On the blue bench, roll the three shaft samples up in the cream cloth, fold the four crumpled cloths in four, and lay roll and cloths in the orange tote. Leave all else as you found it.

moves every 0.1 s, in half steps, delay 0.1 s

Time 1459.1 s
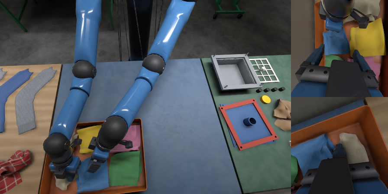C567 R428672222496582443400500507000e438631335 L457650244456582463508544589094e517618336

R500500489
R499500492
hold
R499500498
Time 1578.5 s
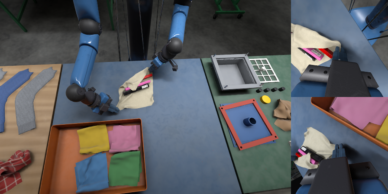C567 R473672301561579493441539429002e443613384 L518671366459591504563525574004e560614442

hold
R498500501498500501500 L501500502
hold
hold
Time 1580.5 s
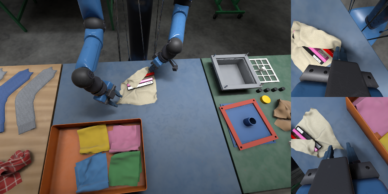C567 R475659310539592497467511406043e447616391 L519671366460591504563524574003e560614442

R519498527495472515503
R521500526496472512500
R521504526496472512504
R522504528496472512500
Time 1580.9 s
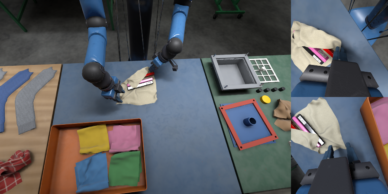C567 R479658315531595500484505401044e449616393 L519671366460591504563524574003e560614442

R522504528496472512500
R522504528496470512500
R521502526496470512500
R523502525496472512500
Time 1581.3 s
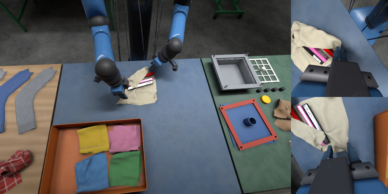C567 R484660321521598503506502400047e451617395 L519671366460591504563524574003e560614442

R523502525496472512503
R521504526496472512500
R518504523496476510500
R513502516497482508500
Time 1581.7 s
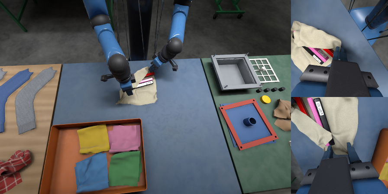C567 R489660327511599503527500404047e452617397 L519671366460591504563524574003e560614442

R508500510500490504500
R503500503501496502500
R500500500
hold
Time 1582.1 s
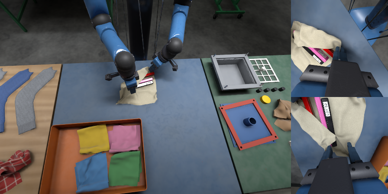C567 R491660329506600503536500407050e453617398 L519671366460591504563525574003e560614442

hold
hold
hold
L500500500500500500511
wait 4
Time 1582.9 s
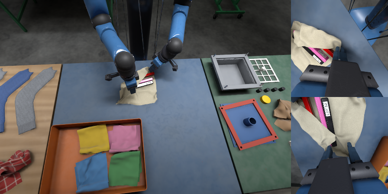C567 R491660329506600503536500407050e453617398 L519671366460591504563524574009e560614442

hold
L500496500500500500514
L503494501
R500500500500500500497 L504492500
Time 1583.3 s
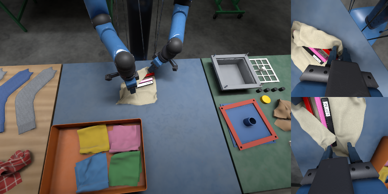C567 R491660329506600503536500407050e453617398 L519671366460591504563524574028e560614442

R497502499 L504488500
R495504498 L507482501500500500504
R494506496500500500492 L510476503
R494508496500500500485 L511472500501494497506
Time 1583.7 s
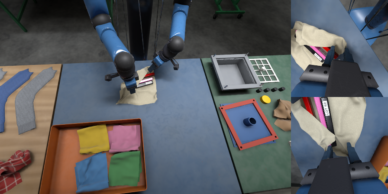C567 R490661329506600503536500407041e453617398 L520667367460591504563524574032e559613443

R493510494 L509474494503484492500
R491510495500500500494 L506478489504476490505
R491508495 L506484487504472490500
R494510496498500501494 L505490485504470490504
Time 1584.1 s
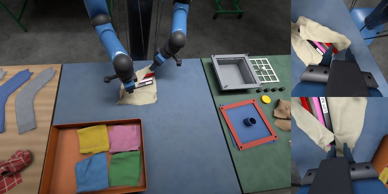C567 R489663328506600503536501407026e452617398 L522663365464593502555520581043e559613443

R494512496 L505490485506472489500
R494512496499500503495 L505490485506472489505
R494510496 L503490486504470490500
R497510497499500503496 L503492486506472489504
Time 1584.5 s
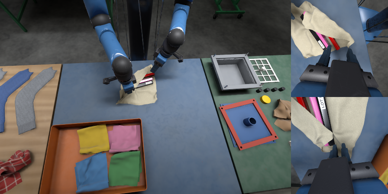C567 R487666327505600502536500407015e452617398 L523660362472596498535512593052e561614439

R495512498 L503492486506472489500
R495512498499500503500 L500492485504472490505
R497512497497500503500 L499494486504472490500
R497512497497500503496 L496498484504470490504
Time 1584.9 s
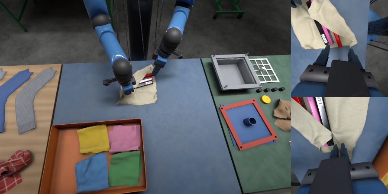C567 R486669326503600501536500407011e452617398 L523658359481598497515506599061e561616434

R497512499499500503500 L491502484505470491500
R497512499499500503495 L488506481505470491504
R497512497499500503500 L486506480505470491500
R497514497 L484506483503472492504
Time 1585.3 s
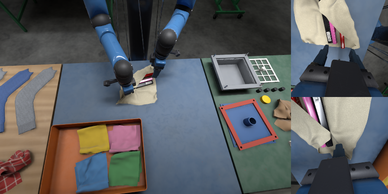C567 R485671326501600500536500407000e452617399 L522659355488599497495503600069e560617429

R499512498501500502500 L484508483503472492500
R500510500 L485506484504474494500
R500508500 L489504489502480495500
L495502493501490497500
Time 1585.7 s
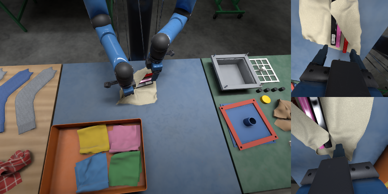C567 R485674325500600500536500407000e453617398 L518661351494600498474500596073e558618422

hold
R501500502 L500500500500498500503
hold
hold
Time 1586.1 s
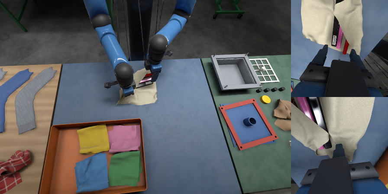C567 R485674325500600501536500407000e452617398 L518661351495600498469500595073e557618421

hold
hold
hold
R500500500 L499502498500502500496
R500502500 L499506496500502500488
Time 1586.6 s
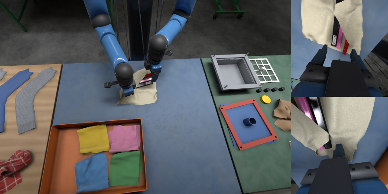C567 R485674325500600500536500407000e452617398 L518661351495600498469500595076e557618421

R500504500 L496512491501500497500
L496516489500500496479
R500502500 L495518487500500496500
R500504500 L495518487501500497489
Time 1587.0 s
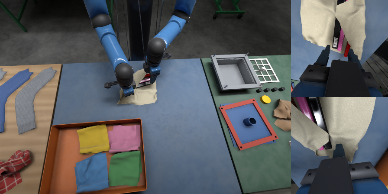C567 R485675325500600500536500407000e452617398 L517664349498600499469501595055e556618419

L495518487501500497500
R500502500 L497518488501502497500
L497520493501502497500
L499522496
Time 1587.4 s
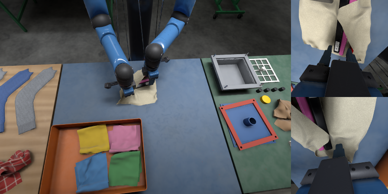C567 R485676325500600500536500407000e453617398 L516669346500600500470500595048e555618415

L499522498
L500522500500500500497
L500518500
L501512502
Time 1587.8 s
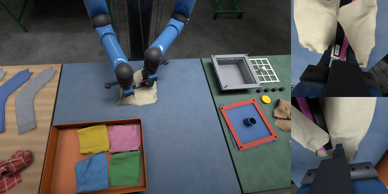C567 R485676325500600500536500407000e453617398 L516673346500600500470500595048e554619415

L500504500
hold
hold
hold
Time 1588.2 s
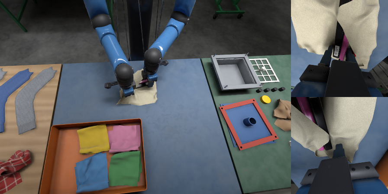C567 R485676325500600500536500407000e453617398 L516674346500600500470500595045e555618416

hold
L500500500500500500496
hold
hold
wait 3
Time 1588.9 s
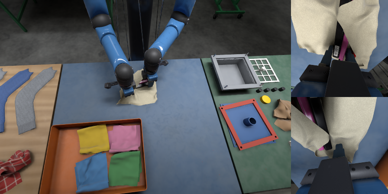C567 R485676325500600500536500407000e453617398 L516674346500600500470500595041e555618416

L500500500500500500496
hold
L500500500500500500496
L500500500500500500495
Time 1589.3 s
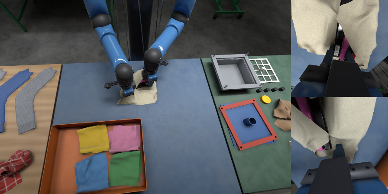C567 R485676325500600500536500407000e453617398 L516674346500600500470500595038e555618416

hold
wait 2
L500500500500498500506
hold
hold
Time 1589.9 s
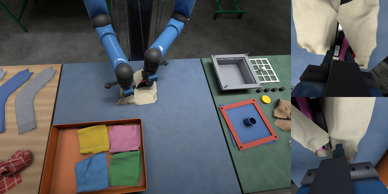C567 R485676325500600500536500407000e453617398 L516674346500600500470500595037e555618416

hold
hold
hold
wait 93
L504498500
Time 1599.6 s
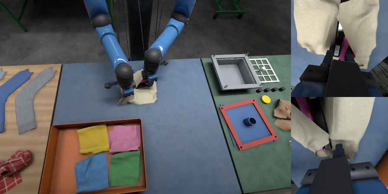C567 R485676325500600500536500407000e452617398 L516674346500600500469500595037e555618416

L510496503
L517496504
L522496506
L525498509
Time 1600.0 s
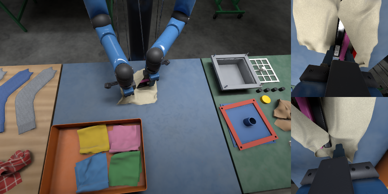C567 R485676325500600500536500407000e452617398 L518674346500600500469500595037e555618417

L525498509
L525498507
L525500507
L525500507
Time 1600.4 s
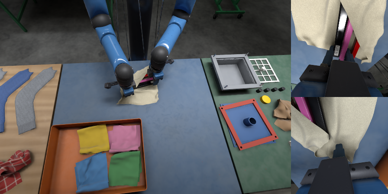C567 R485676325500600500536500407000e452617398 L524674348500600500469500595037e557618421

L525498507
L525498509
L525500509
L525500507
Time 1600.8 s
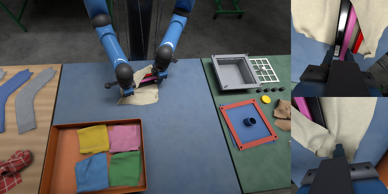C567 R485676325500600500536500407000e453617398 L530673350500600500469500595037e558618424

L525500507
L525498507
L523498508
L518500508
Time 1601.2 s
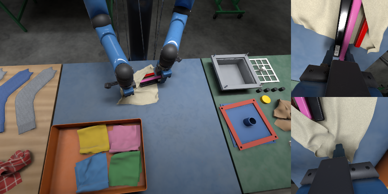C567 R485676325500600500536500407000e453617398 L535673352500600500469500595037e558617428

L512500504
hold
L502500499
L500500500
hold
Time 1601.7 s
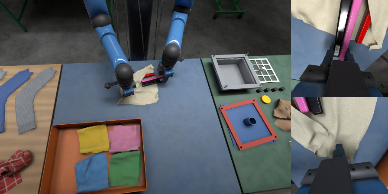C567 R485676325500600500536500407000e453617398 L537673352500600500469500595037e558617430

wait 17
L505498502500502500500
L512498504
L520498507500504500500
L527498509500506500500
L537496511500506500500
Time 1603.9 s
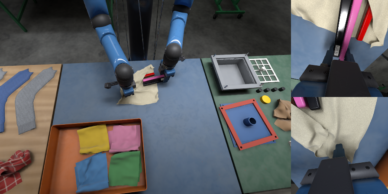C567 R485676325500600500536500407000e452617398 L540673353500600500471500596037e557617431

L544496513500508500500
L545496506500510500500
L545498495499510498500
L546498486499510498500
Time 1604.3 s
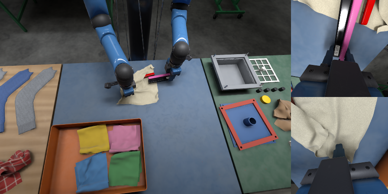C567 R485676325500600500536500407000e452617398 L549672355500600500477500597037e555616435

L544500480500512500500
L542500477500512500500
L542498475499510498500
L542498477501510497500
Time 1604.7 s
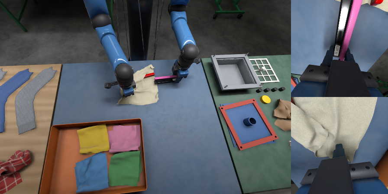C567 R485676325500600500536500407000e452617398 L558672351500600500486500599037e552617431

L544498476500512500500
L544500476500512500500
L542500477500510500500
L544500480499508498500
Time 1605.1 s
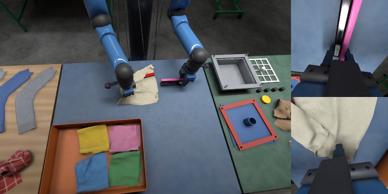C567 R485676325500600500536500407000e452617398 L568672346500600500494500600037e551618424

L544502487499508498500
L539504491500506500500
L532506494500504500500
L518506497
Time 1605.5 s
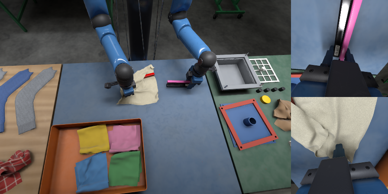C567 R485676325500600500536500407000e452617398 L577673343500600500500500600037e551618418

L508508499
hold
hold
hold
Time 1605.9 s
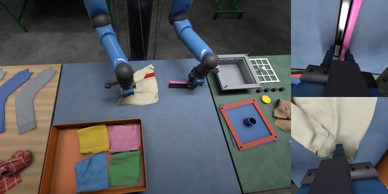C567 R485676325500600500536500407000e452617398 L580675342500600500501500600037e552618417

hold
L498500501500500500513
hold
L500500500
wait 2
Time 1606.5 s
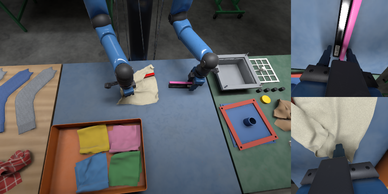C567 R485676325500600500536500407000e453617398 L580675342500600499501501600050e552618417

hold
R498498501 L500488500
R498492501 L498474501
R499484503 L493458503
R499480503 L483450507500498500500
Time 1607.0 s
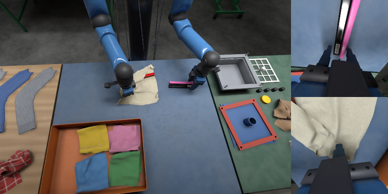C567 R485675326500600501536501407000e452617398 L580671342500600499501501600050e552618417

R498478505 L464464512500494500500
R497478508 L446486515500492500497
R494484513 L436496519501490502500
R494488517 L435496520501488502500
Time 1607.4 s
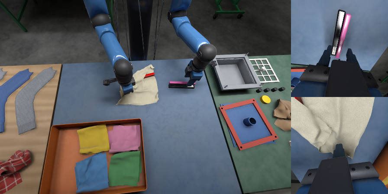C567 R484670328500600500536500407000e452617400 L569664346501600499495501600047e551618423

R495492519 L436496519500488500500
R494496522 L436496519500490500497
R494496522 L436496519501490502500
R494496522 L436496519501490502500
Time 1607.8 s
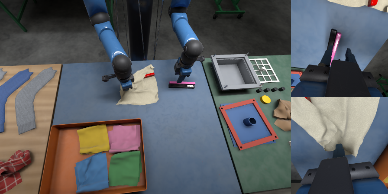C567 R483669331500600500536500407000e450618403 L557664349501600500488501599044e552617428

R493496520 L436496519501490502500
R493496520 L436498519501490502500
R494498522 L436496519501490502500
R494500522 L436496519501490502496
